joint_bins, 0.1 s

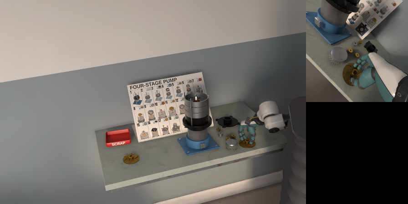R joints -25 22 95 -15 -48 65, 281 -421 23, 0 0 -100, 72 -69 0, 33, tips 15 22 124, 24 71 126, 6 70 125, -10 40 62, -22 39 55. Torso joints 446. Base. Camera 259 943 880, 30 -85 -43, -95 -29 -9

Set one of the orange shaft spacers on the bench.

126 130 133 130 124 128 87 128 128 128 128 128 128 128 128 128 128 128 128 128 128 129 128 128 128 128
